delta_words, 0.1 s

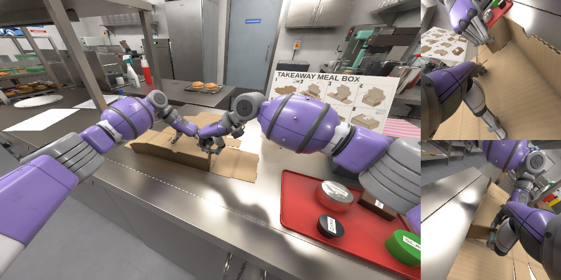R -4 328 380, -3 100 2, -89 -4 45, 0, tips 16 37 106, 19 52 108, 6 45 63, -10 43 56. L -87 373 484, 5 98 17, -98 2 19, 96, tips 15 32 111, 21 -124 112, 4 -124 113, -13 -125 110. Base. Head 13 36. Camera 1271, 0 58 81, 100 0 0

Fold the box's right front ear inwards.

R left 17 down 4 near 1 ccw 10 open 1t504515491i503486490m500500500r500500500 L left 1 down 11 tipnear 1t502494504i501500500m500504502r500499499 B500500500
